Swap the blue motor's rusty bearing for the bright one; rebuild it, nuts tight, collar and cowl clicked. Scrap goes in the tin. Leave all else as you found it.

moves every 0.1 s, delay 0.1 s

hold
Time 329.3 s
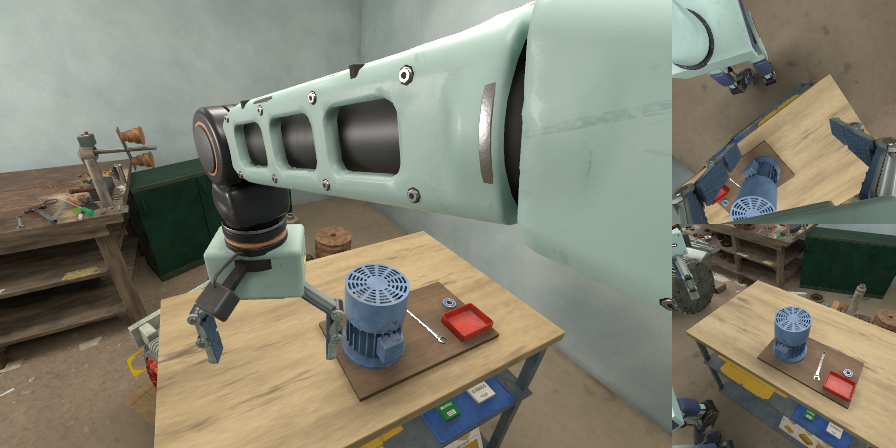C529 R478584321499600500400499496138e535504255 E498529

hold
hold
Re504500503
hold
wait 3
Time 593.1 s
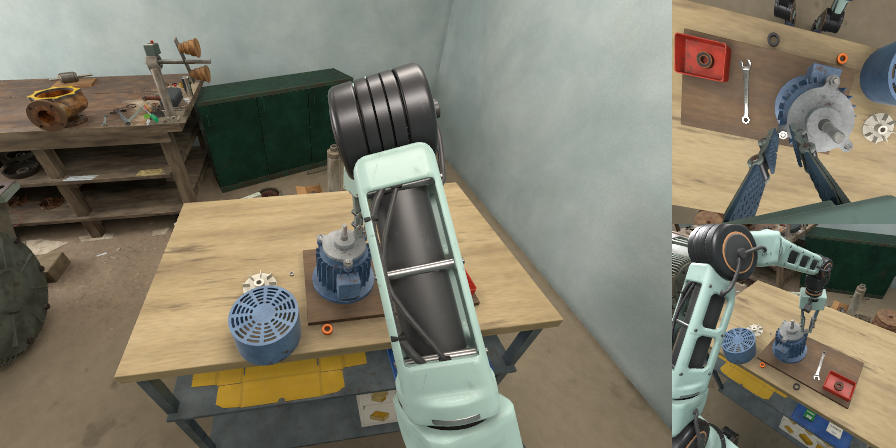C540 R516630407500600500432500426022e512528325 E493540

R500500500500447501500e511497500
R500500500499447501500
R499501500499447500500
R500500500500446500500
R500500500500446501500
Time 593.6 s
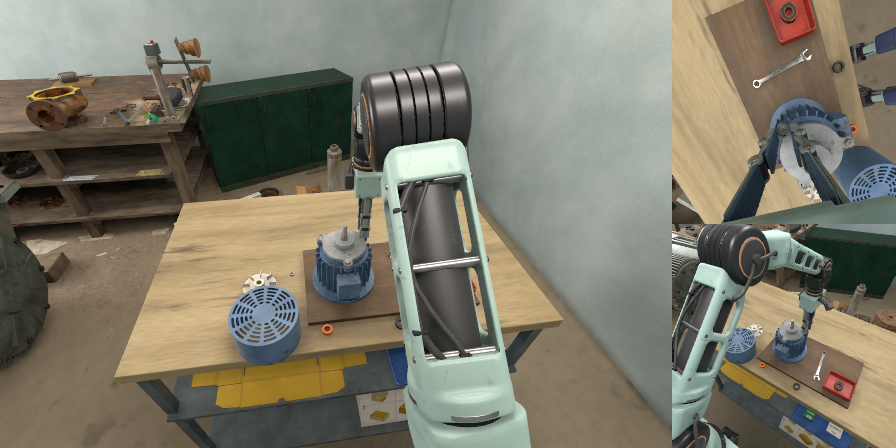C540 R516630407501600500525500403022e519527326 E493540

R500500500500449501500
R500500500500469501500
R500500500500489500500
hold
R500500500500500500478
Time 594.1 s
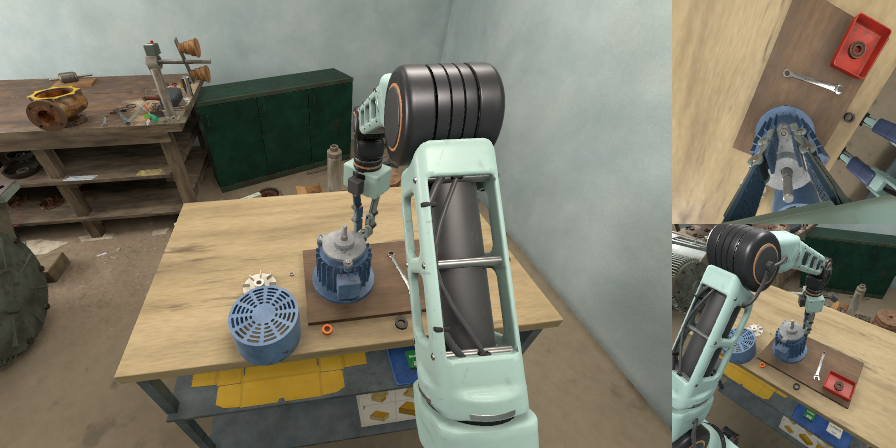C540 R516630407500600500575500434022e523527326 E493540

hold
hold
hold
hold
hold
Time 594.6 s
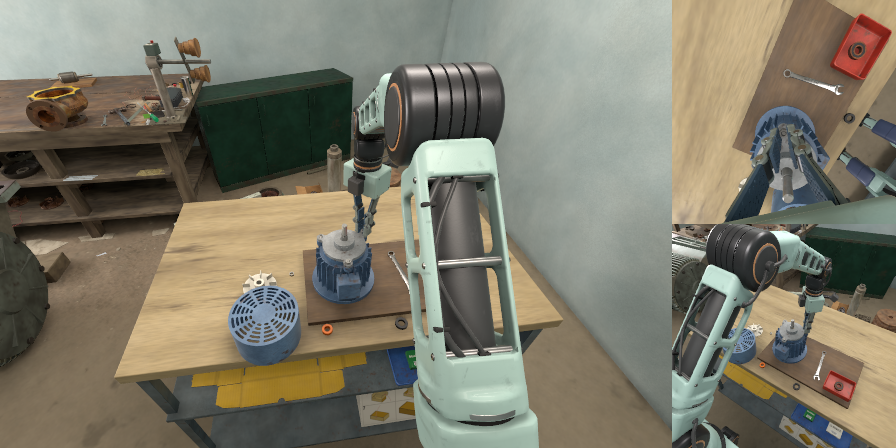C540 R516630407500600500575500434012e523527326 E493540

hold
hold
R500500500500523500500
R500500500500545500500e485501499
R500500500500553499500
R500500499500553499500
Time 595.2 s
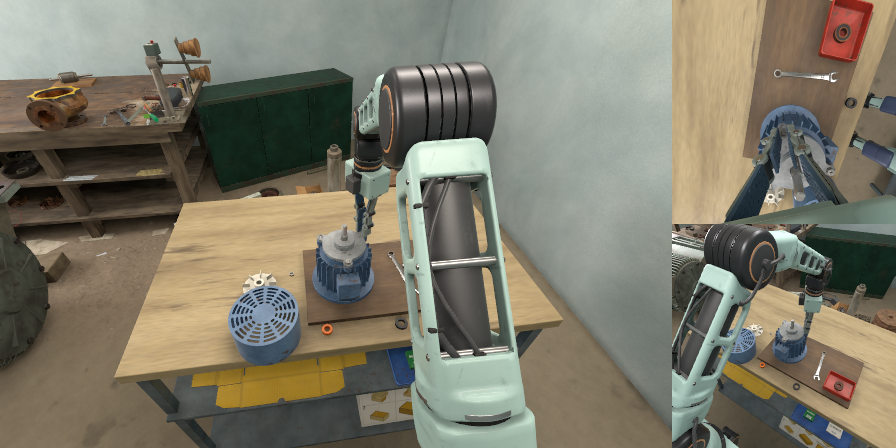C540 R516630407499600500541500409012e519527326 E493540

R500500499500554499500
R500500499500554499500
R500500499500554499500
R500500499500553499500
R500500498500554499500
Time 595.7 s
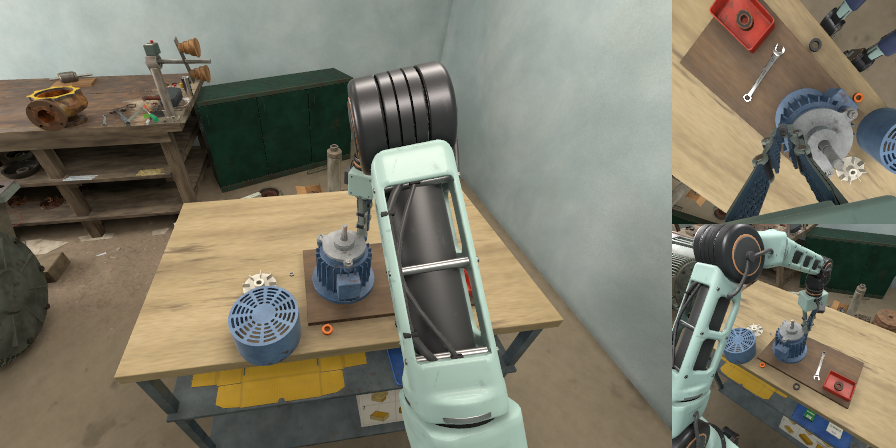C540 R516630407500600500445500417012e512528325 E493540

R500500498500555499500e484504499
R500500498500554499500
R500500498500554499500
R500499498500553500500
R500499498500553500500e484506500
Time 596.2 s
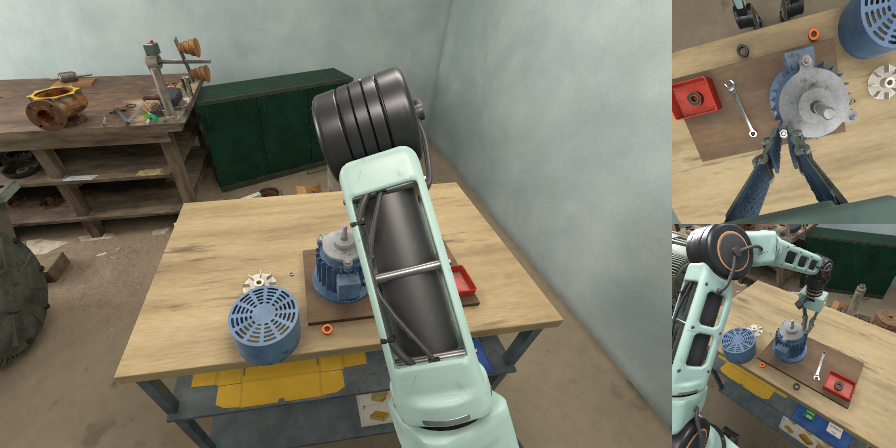C540 R516630407500600500400500503012e505530325 E493540

R499499498500554499500
R499499498500554499500
R499499498500554500500
R499499498500554500500
R499499498500553499500
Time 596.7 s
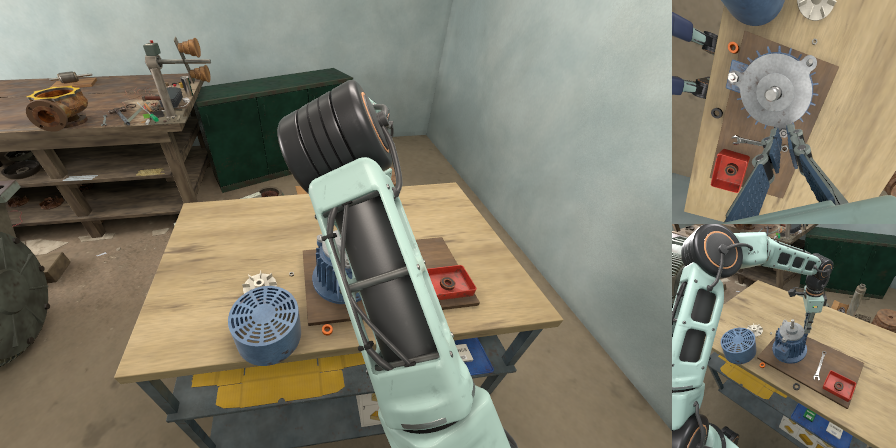C540 R516631407500600500449500586012e497534325 E493540

R499499499500554499500e484510500
R499499499500554500500
R499499499500553500500
R499499499501553499500
R499499500501553499500e485512500
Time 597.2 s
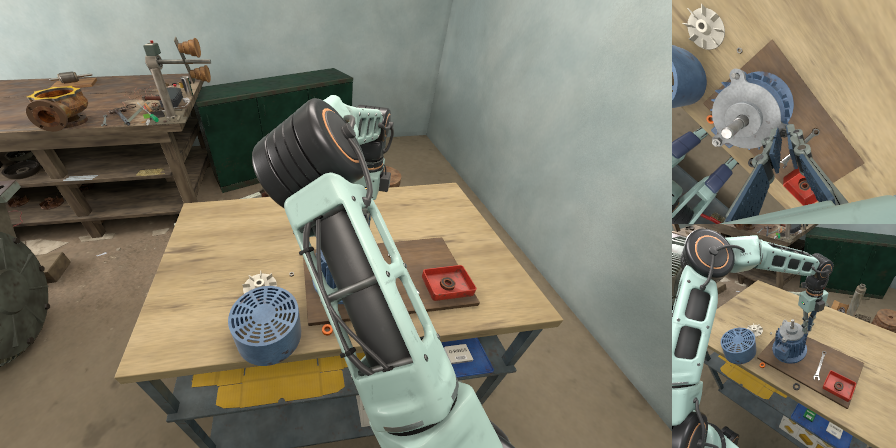C540 R516631407500600500545500589012e490539325 E493540

R499499500501554499500
R499498500500550500514
R499498500500531500510
hold
hold
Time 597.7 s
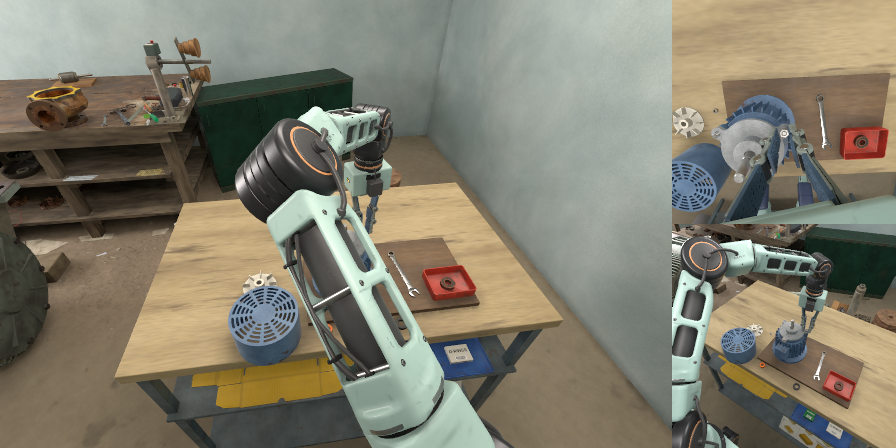C540 R516630407500600500595500531022e486543326 E493540

R501501500500496500500
R501501500500478500500
R501500500500457500500e507493499
R500500500500448500500
R500500500499446500500
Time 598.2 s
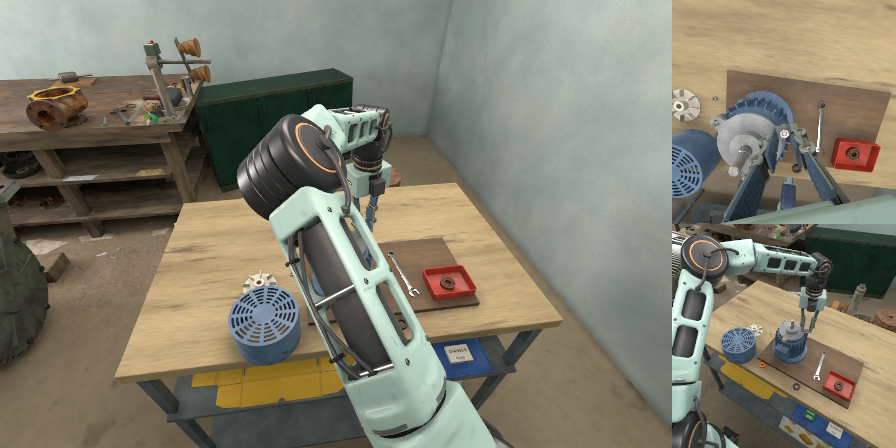C540 R516630407500600500574500568022e489541326 E493540

R500500500499446500500
R500500500500446501500
R499500500500446501500e512490499
R500500500499447500500
R500501500499446500500
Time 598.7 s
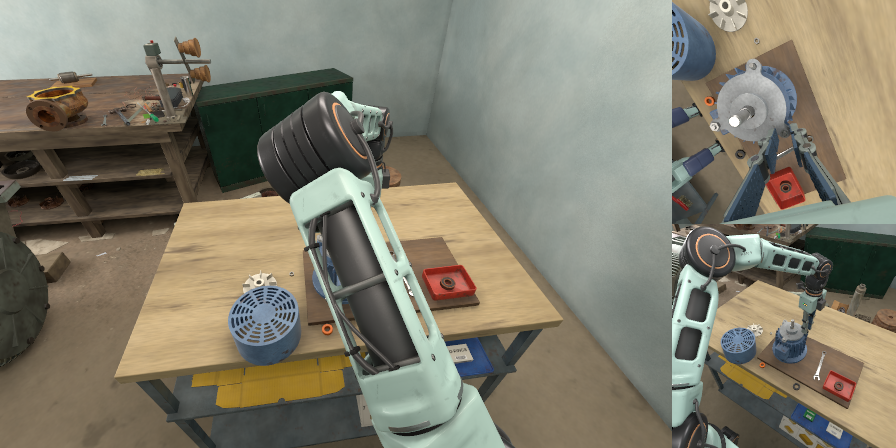C540 R516630407500600500492500600022e494536325 E493540

R500500500500447501500
R500500500500446501500e513493500
R500500500499446501500
R500500500499446500500
R500499500500447500500
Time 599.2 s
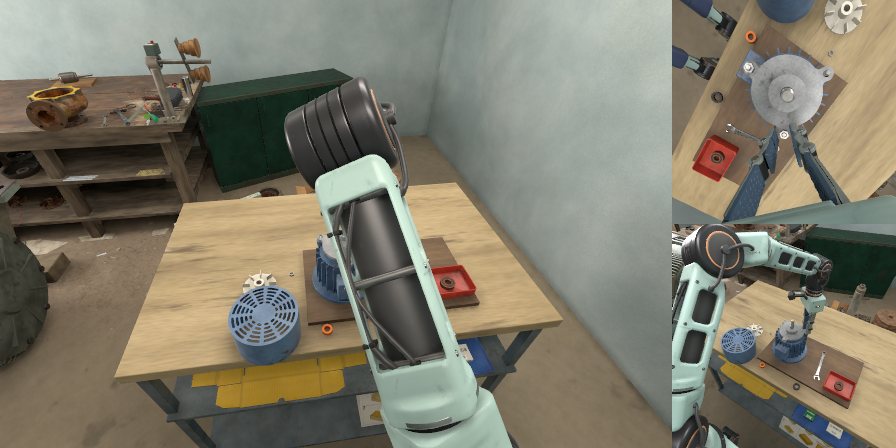C540 R516630407500600500407500538022e503531325 E493540

R500500499500446501500
R500501500499446501500e512496501
R500500500499447500500
R499500500500446500500
R500500500500446501500
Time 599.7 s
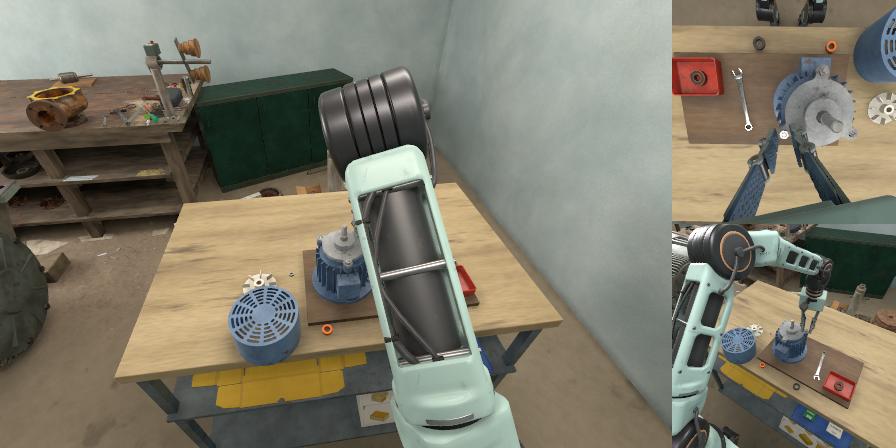C540 R516631407500600500413500451022e509529325 E493540

R501500500499447501500
R500500500499446500500
R499500500500446500500e510498500
R499500500500447501500
R500500500500447501500
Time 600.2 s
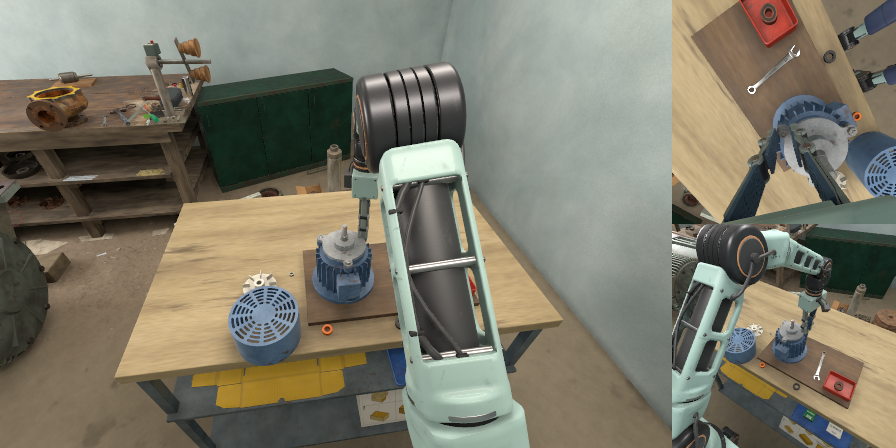C540 R516630407500600500506500400022e518527326 E493540

R501500500500446501500
R500500500499450500500
R499500500500469500500
hold
hold
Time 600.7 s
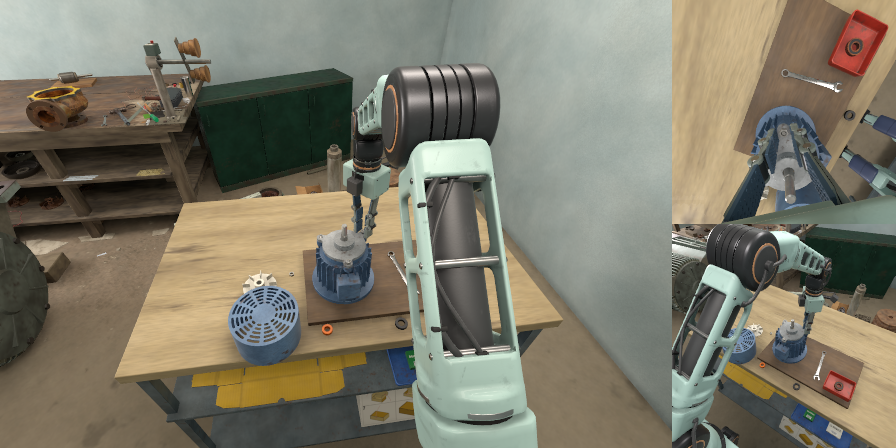C540 R516630407500600500575500433022e523527326 E493540

R500500500500500500478
hold
hold
hold
hold
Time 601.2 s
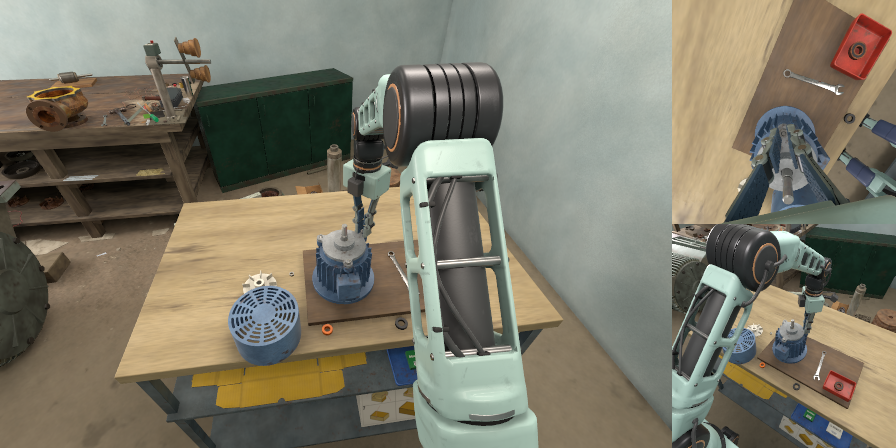C540 R516630407500600500575500434013e523527326 E493540

hold
hold
hold
R500500500500523500500
R500500500500545500500e486501499
R500500500500554500500
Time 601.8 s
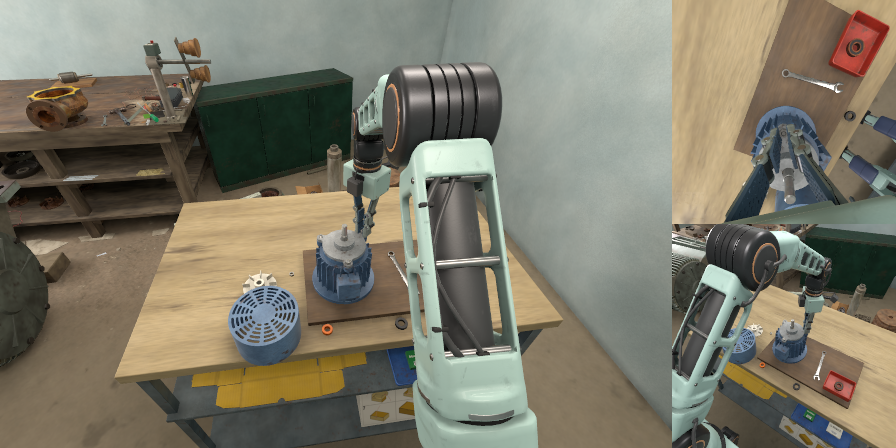C540 R516630407500600500566500425012e522527326 E493540

R500500500500553499500
R500500499500554499500
R501500499500554499500
R501500499500553499500
R501500498500553499500
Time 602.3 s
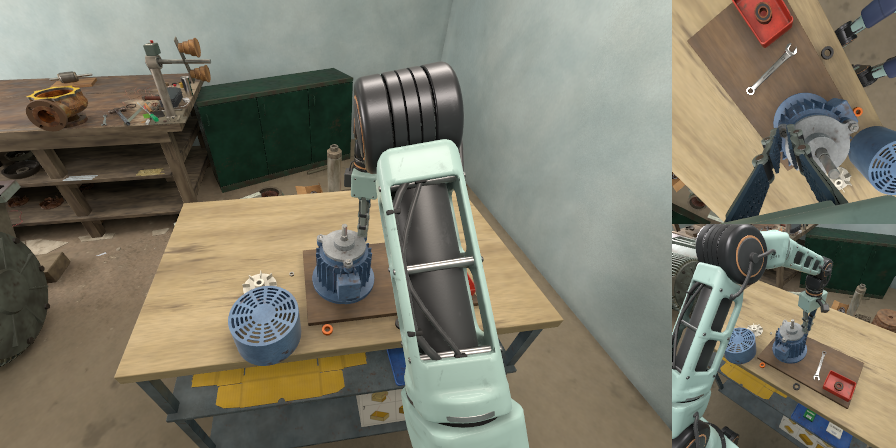C540 R516631407499600500462500407012e514528326 E493540

R500499498500554499500e483504498
R500499498500554499500
R500499498500554499500
R500499498500554499500
R500499498500554499500
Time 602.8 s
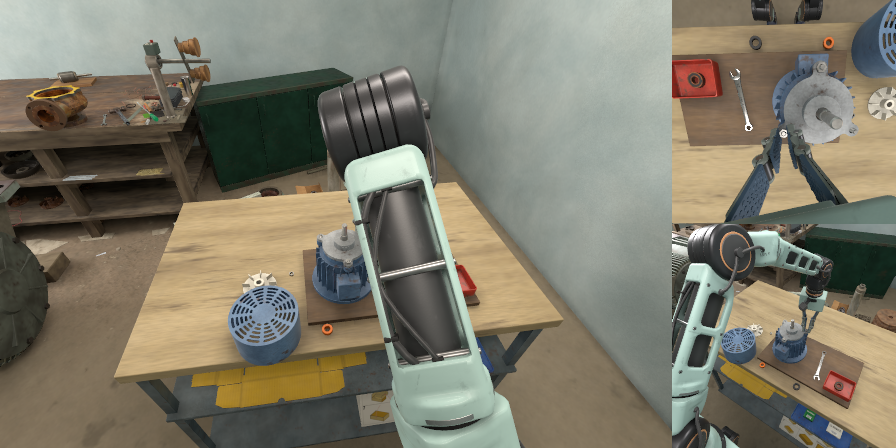C540 R516630407499600500401500483012e506530325 E493540

R500499498500553499500
R500499498500553499500e483507500
R499499498500553500500
R499499498500554499500
R499499498500553499500
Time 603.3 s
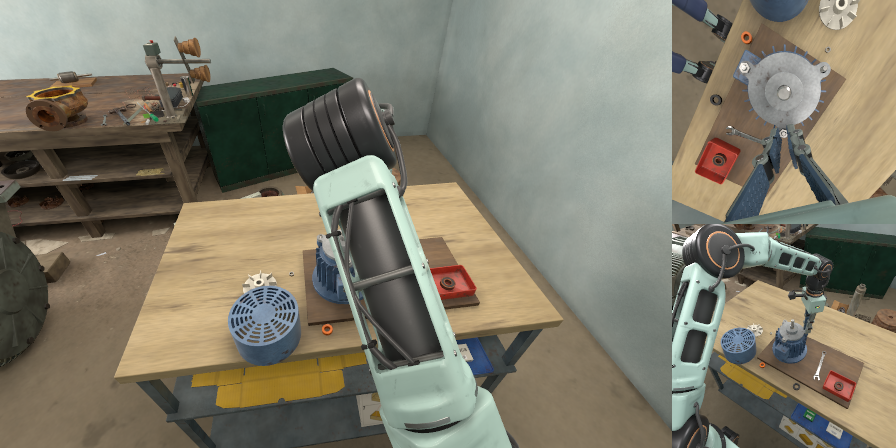C540 R516631407500600500433499574012e498534325 E493540

R499499498500553500500
R499499499500554500500e485510500
R499499499500554500500
R498498499500553499500
R498498499501553499500
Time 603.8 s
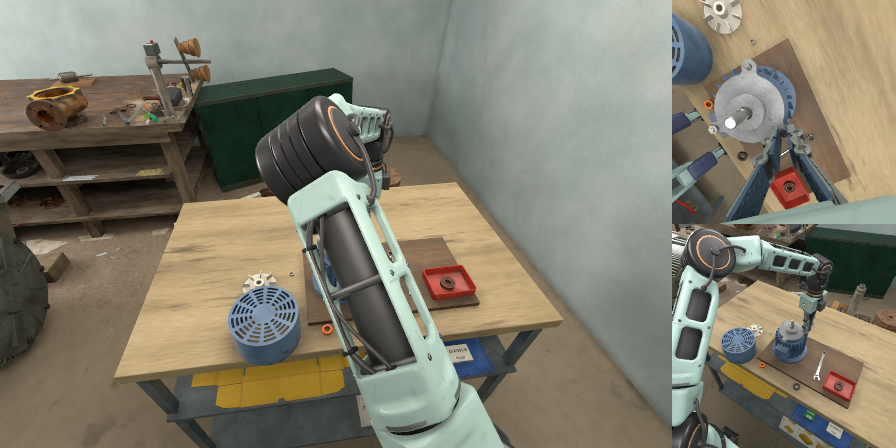C540 R516631407499600500527500596012e491539326 E493540

R499498500501553499500
R499498500501554500500e486513502
R499498500501550500514
R499498501500531499510
R499498501500511499500
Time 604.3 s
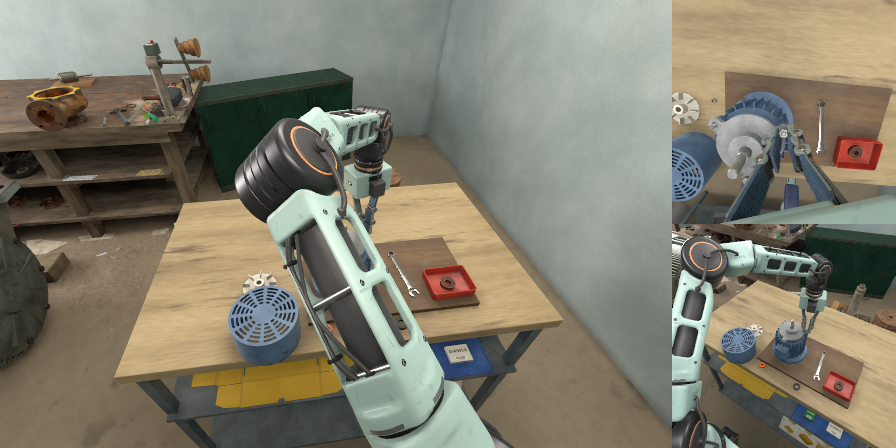C540 R516631406500600500594500535012e486544326 E493540

hold
R500498501501500500500
hold
hold
R500501499
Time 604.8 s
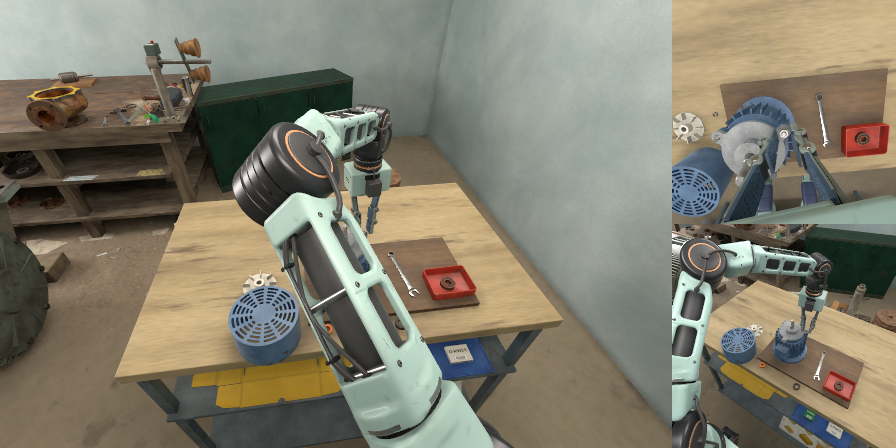C540 R516631407500600500595500531022e485544326 E493540

R500501499500496500500
R500500500500477500500
R500500500499457500500
R500500500499448500500
R501500500499446501500
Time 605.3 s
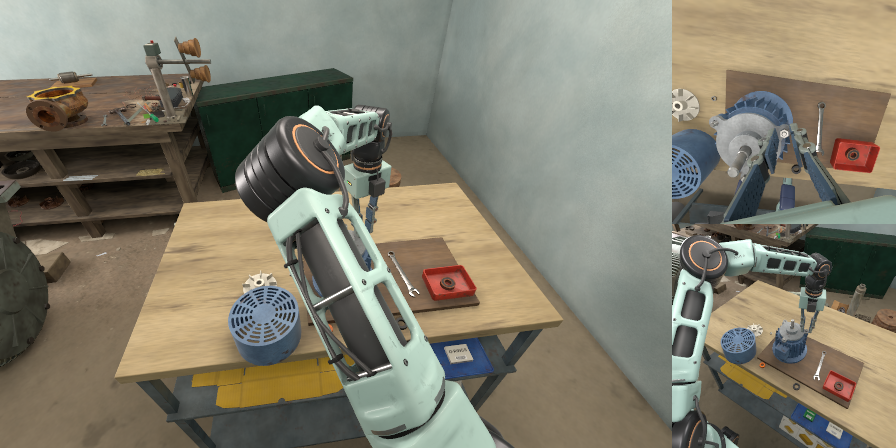C540 R516631407500600500574500568022e489541326 E493540

R500500500500446501500e511490499
R500500500500447501500
R499500500500447500500
R501500500499446500500
R501500500499446500500
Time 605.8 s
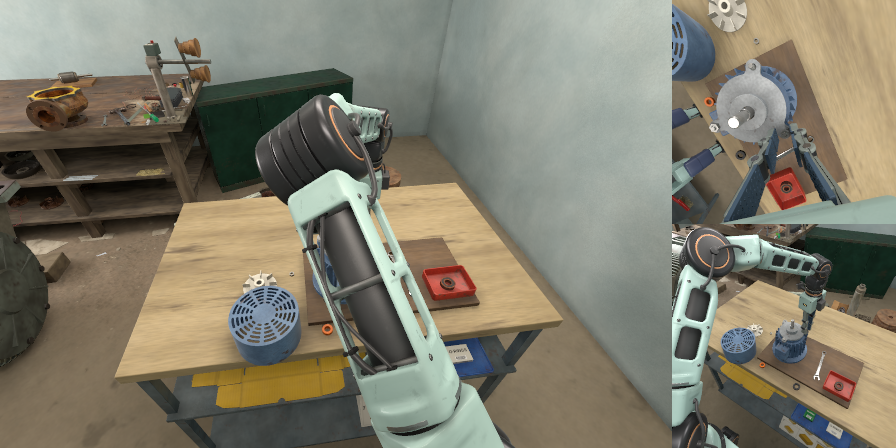C540 R516631407500600500483500598022e496535325 E493540

R500500500500446501500e512493499
R500500500500447501500
R499500500499446500500
R500500500499446500500
R500500500499446501500
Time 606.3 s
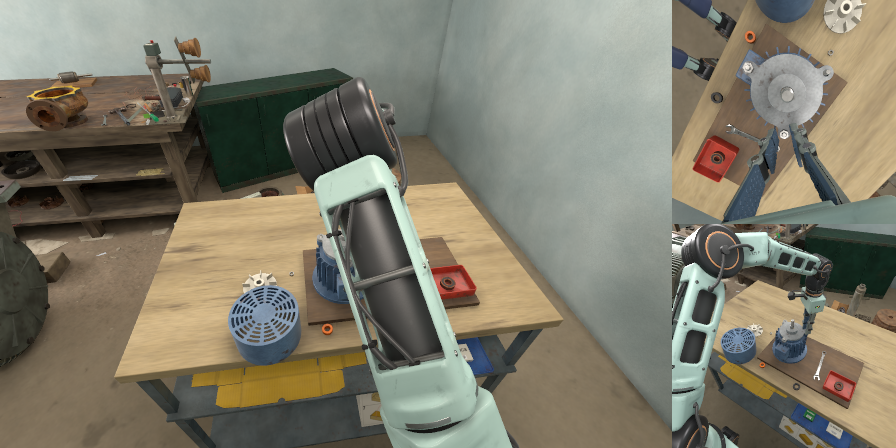C540 R516631407500600500407500538022e503531325 E493540

R500500500500446501500
R500500500500446501500
R500500500500446500500e511496500
R500500500500446500500
R499500499499447500500
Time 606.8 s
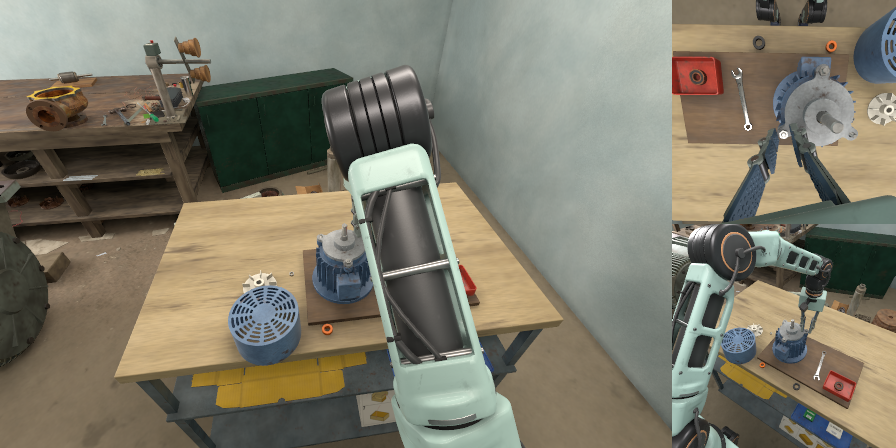C540 R516630407500600500413500450022e509529325 E493540

R500500500499446501500
R500500500499446501500
R500500500500446501500e511497501
R499500500500447501500
R500500500500446500500
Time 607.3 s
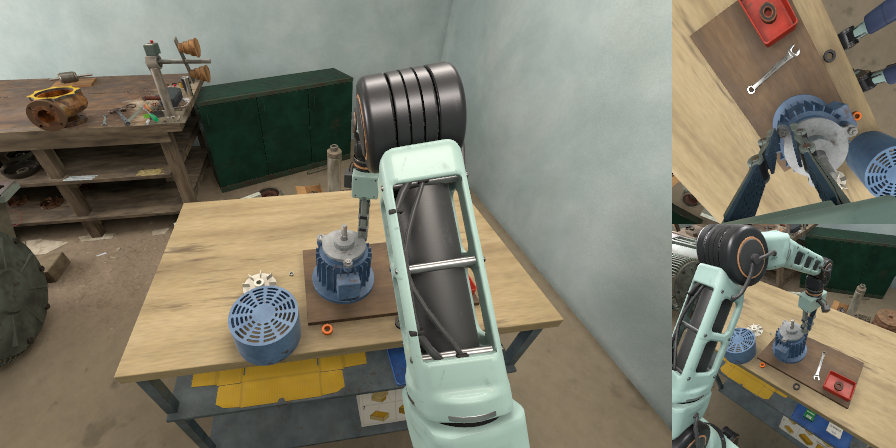C540 R516631407500600500506500400022e518527326 E493540

R501500500500447500500
R500500500500450501500
R499500500500469501500
R500500500500488500500
hold
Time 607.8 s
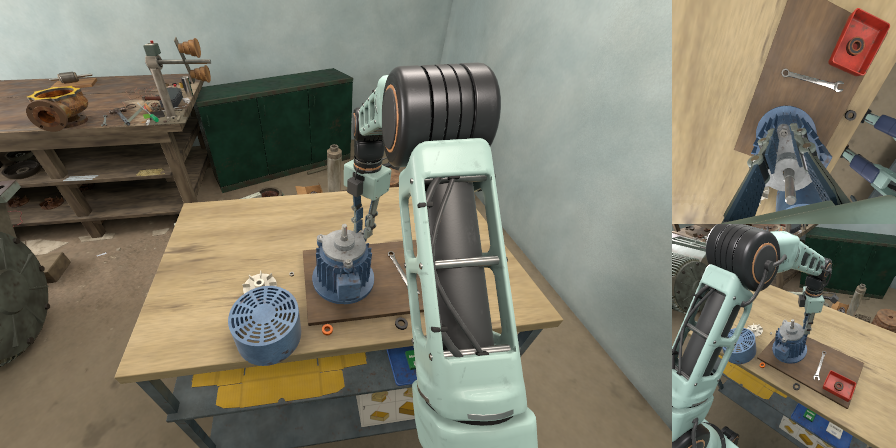C540 R516631407500600500575500433022e523527326 E493540

R500500500500501500478
hold
hold
hold
hold
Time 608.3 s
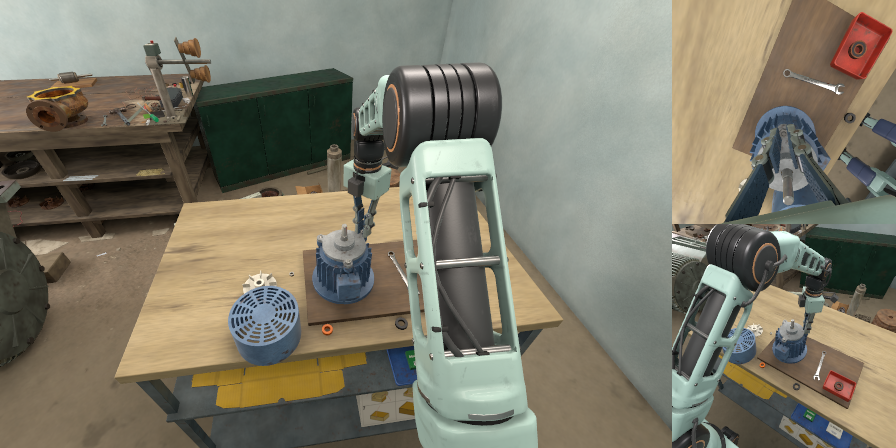C540 R516631407500600500574500433013e523527326 E493540

hold
hold
hold
R500500500500522499500
R500500500500544499500
R500500500500552499500e484502499
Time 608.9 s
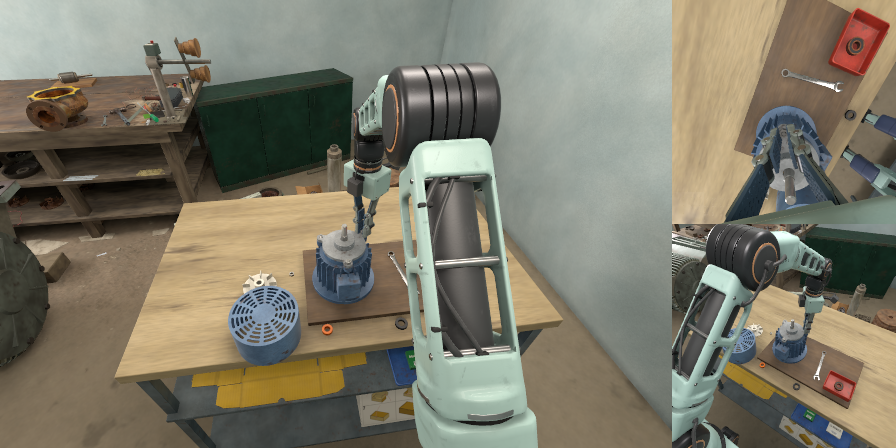C540 R516631407500600500565500424012e522527326 E493540

R500500500500554499500
R500500499500554499500
R500500499500554499500
R501500499500554499500
R501500499500554499500
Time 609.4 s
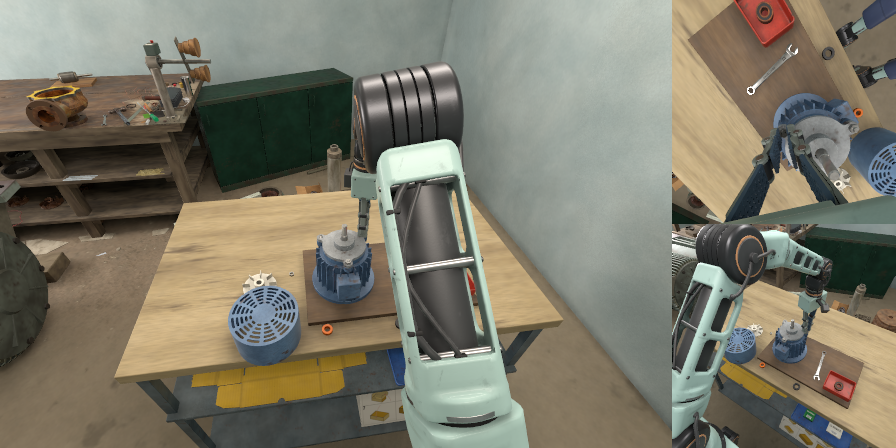C540 R516631407500600500472500404012e515528326 E493540

R500500498500554499500e483504499
R500500498500554499500
R500500498500554499500
R500500498500553499500
R500500498500554499500
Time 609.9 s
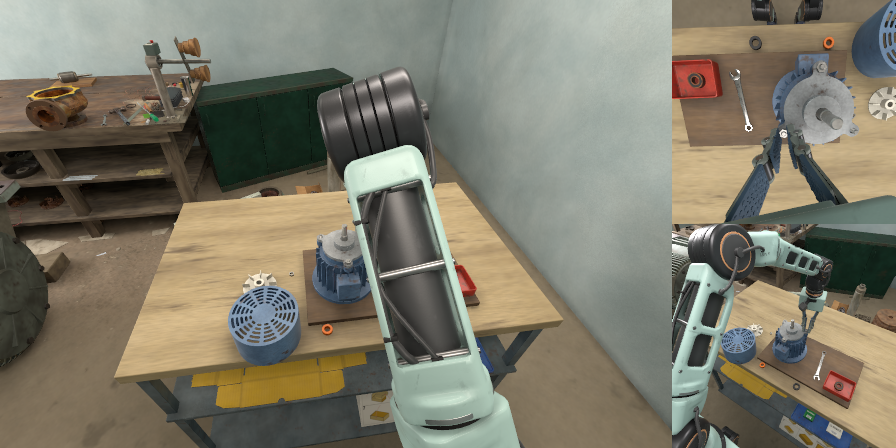C540 R516631407500600500402500482012e506530325 E493540

R500499498500554499500
R500499498500554500500e483507499
R499499498500554500500
R499499498500553499500
R499499498500554499500
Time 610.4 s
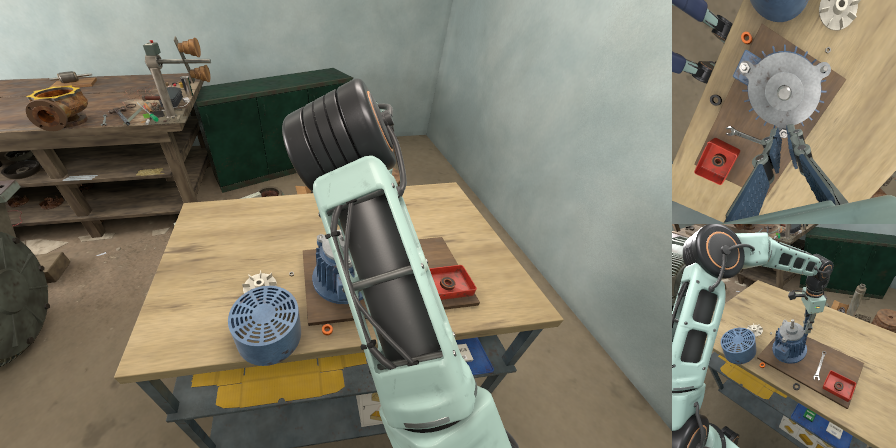C540 R516631407500600500433499574012e498534325 E493540

R499499498500554499500
R499499499500554500500
R499499499500553500500
R499499499501553499500e484511500
R499499499501553499500
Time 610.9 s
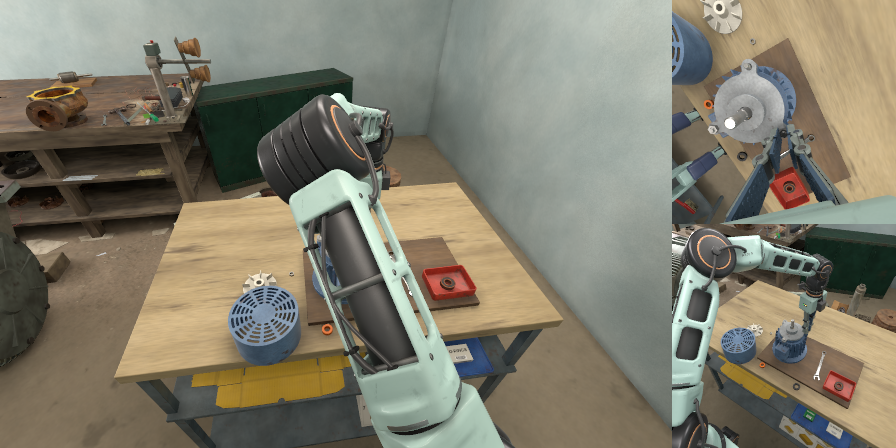C540 R516631407500600500527500596012e491539326 E493540

R499499500501554499500
R499499500500554500500
R499498500500550500514
R499498500501531499510e491507500
R500500500500512499500
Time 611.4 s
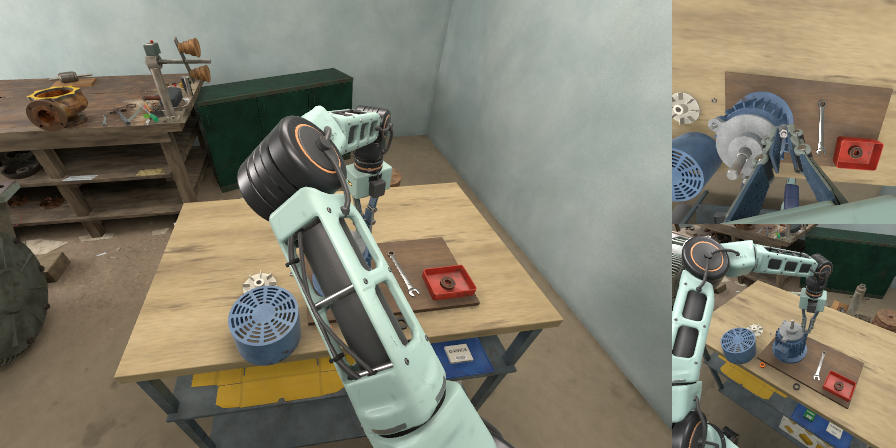C540 R516631407500600500594500535019e486543326 E493540

hold
R501501500500496500500
R500500499500477500500
R500500500500457500500
R501500500500448501500e510490499
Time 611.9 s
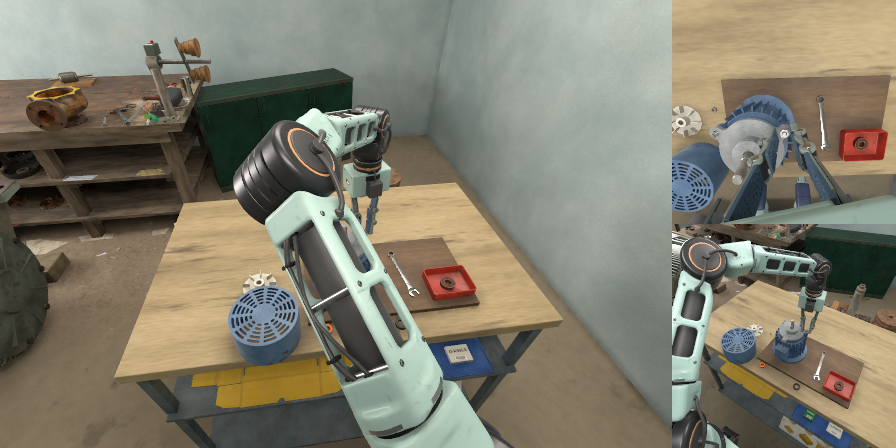C540 R516631407500600500586500552022e488542326 E493540

R501500500499447501500
R500500500499446500500
R500500500500446500500
R500500500500446500500
R500500500499446500500
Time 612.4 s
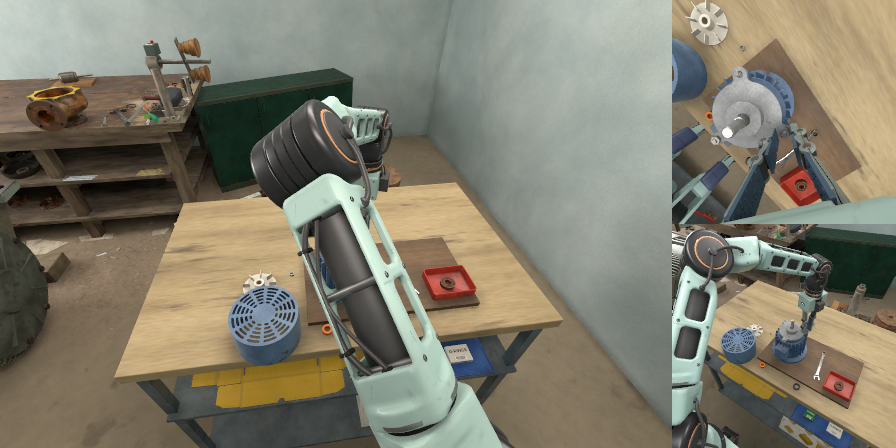C540 R516631407500600500503500600022e494536325 E493540

R499500500499446501500e512493500
R500500500499447501500
R500500500500447501500
R500500500500447501500
R500500499499446500500
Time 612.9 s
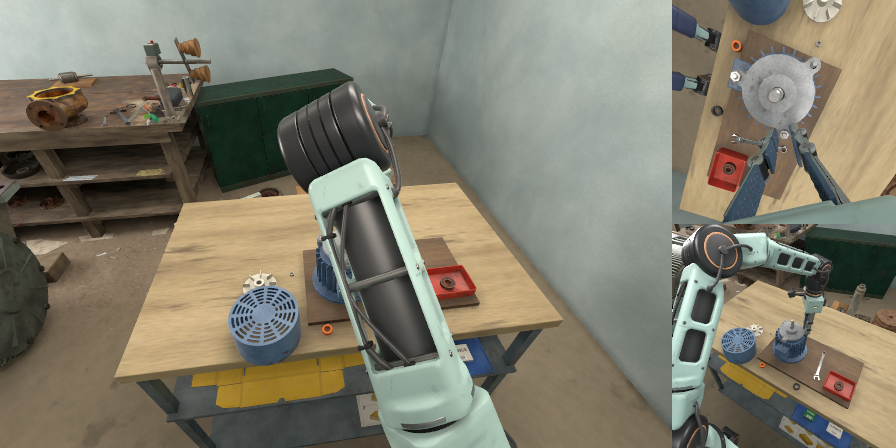C540 R516631407500600500417499556022e502532325 E493540

R500500500499446500500e511495500
R500500500500446501500
R500500500500446501500
R500500500500447500500
R499500500500446500500
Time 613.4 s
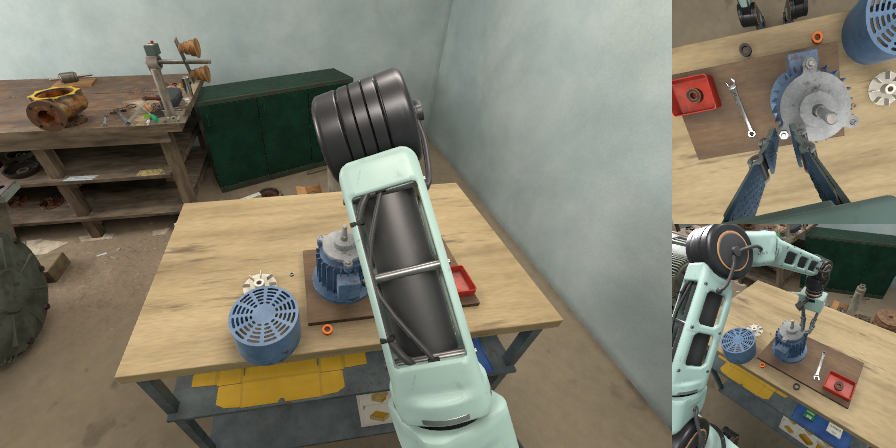C540 R516631407500600500409500459022e509529325 E493540

R500501500499447500500e511498501
R501501500499447501500
R500501500499446501500
R500501499500446500500
R500500500500446500500
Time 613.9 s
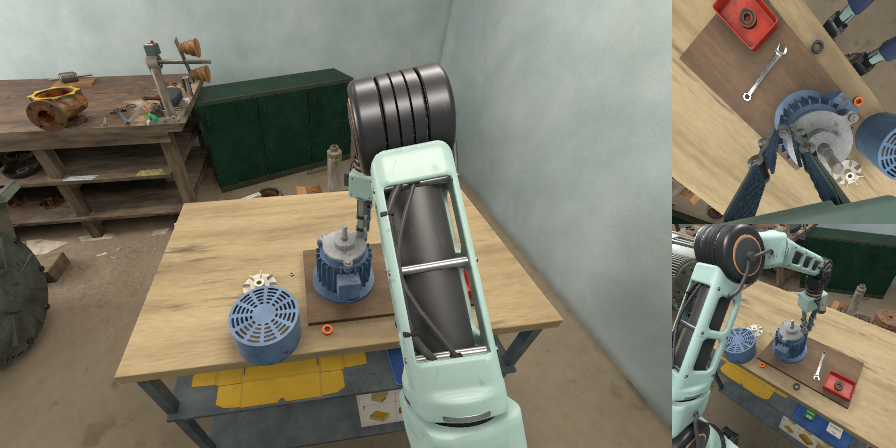C540 R516631407500600500486500401022e516528326 E493540

R500501500499446501500
R500501501499447501500e511500501
R500500500500450501500
R500501499500469500500
R500501500500489500500
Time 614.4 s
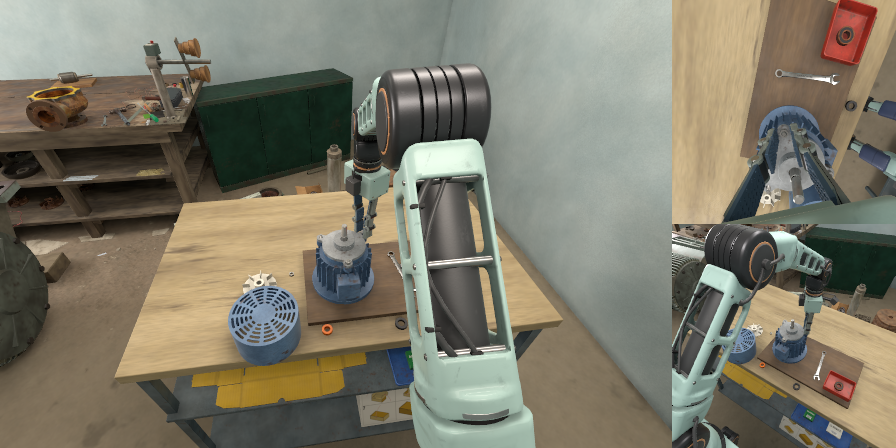C540 R516631407500600500572500431022e522527326 E493540

hold
R500501500500500500478
hold
hold
hold
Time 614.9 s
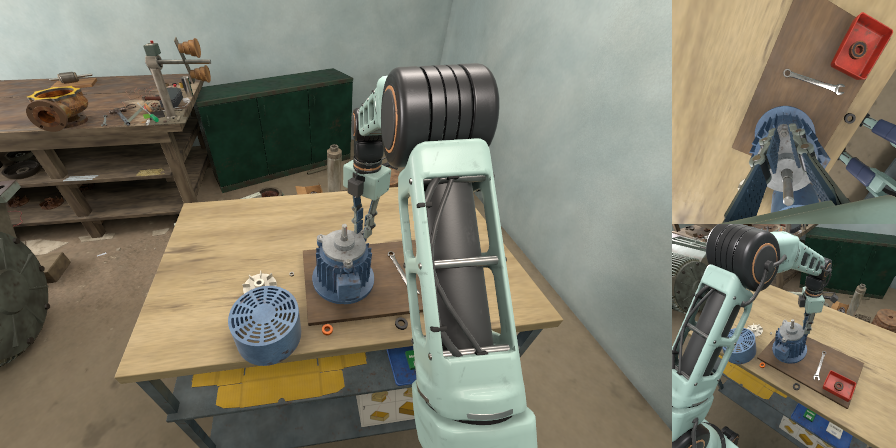C540 R516631407500600500575500434013e523527327 E493540

hold
hold
R500500500500504500500
R500500500500522500500
R500500500500542500500
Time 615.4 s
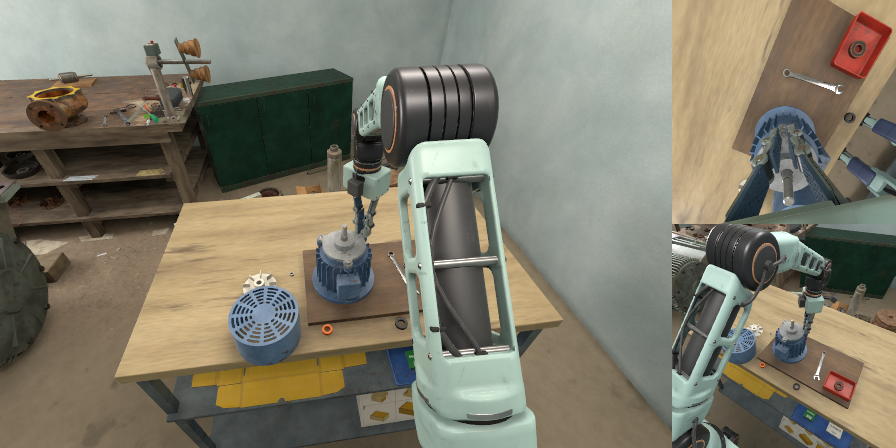C540 R516631407500600500573500432012e522527326 E493540

R500500500500551499500
R500500500500552499500
R501500499500553499500e484502499
R501500499500553499500
R501500499500552499500
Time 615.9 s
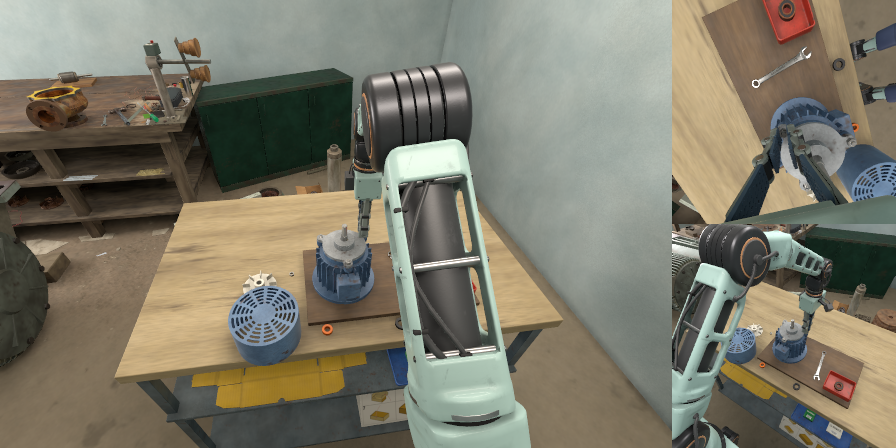C540 R516631407499600500483500401012e515528326 E493540

R501500499500553499500
R501500498500552499500
R501500498500552499500
R500500498500553499500e482506499
R500500498499553499500
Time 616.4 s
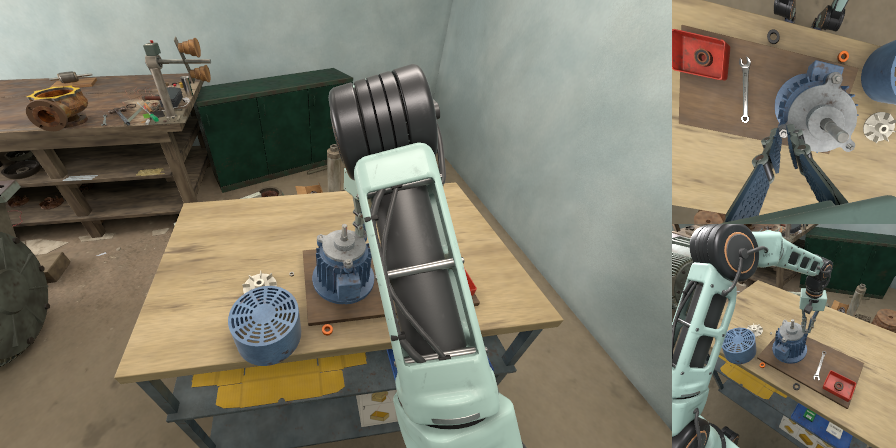C540 R516631407499600501409499459012e508530325 E493540

R500500498499553499500
R500500498500552499500
R500500498500552499500
R499500498500553499500
R499500498500552499500
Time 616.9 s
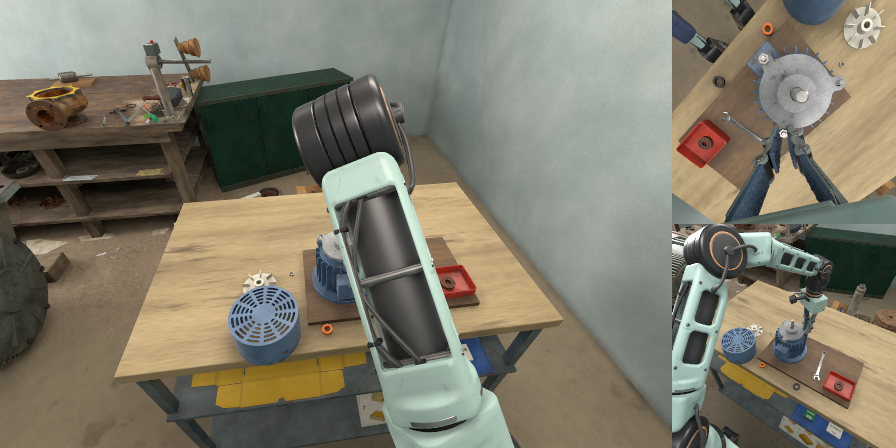C540 R516631407500600501415499553012e501532325 E493540

R499500498500553499500e483509501
R499500498500552500500
R499499499500552500500
R499499499500552500500
R499499499500552499500e485511501
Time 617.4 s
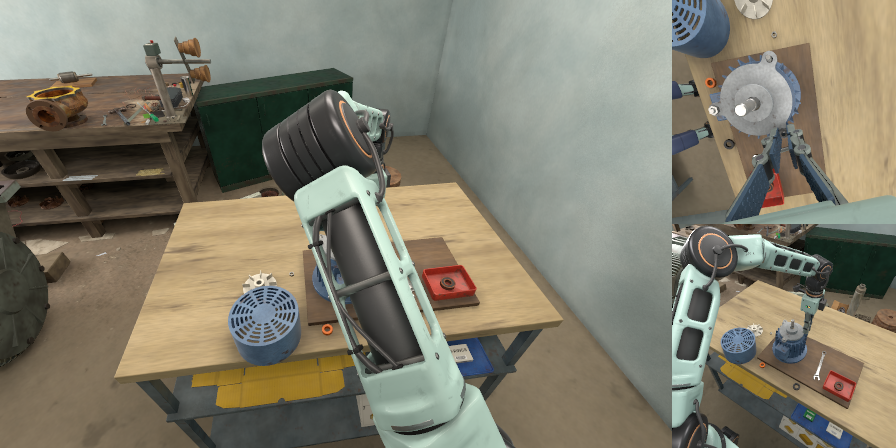C540 R516631407500600500498500600012e493537325 E493540

R499499499500552499500
R499499500501549499500
R499499500501531500500
R499499500500512500500
hold
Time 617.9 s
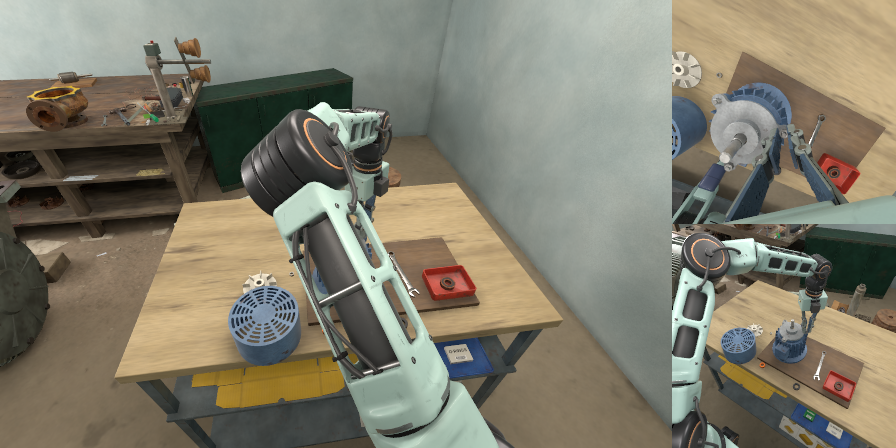C540 R516632407500600500567500574013e489541326 E493540

hold
R500499500500501500514
R500499500500501500511
hold
hold
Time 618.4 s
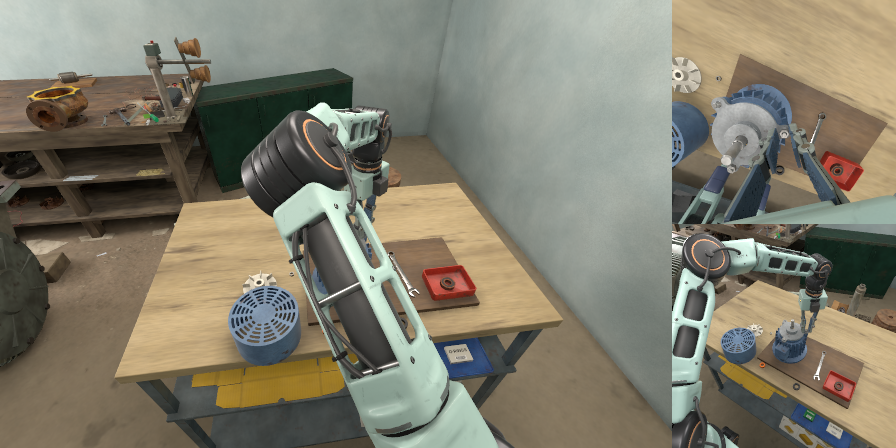C540 R516631407500600500568500573024e489541326 E493540

hold
R500494500
R499485500500497500500
R493470499500483500500
R485460499500468500500e505483488
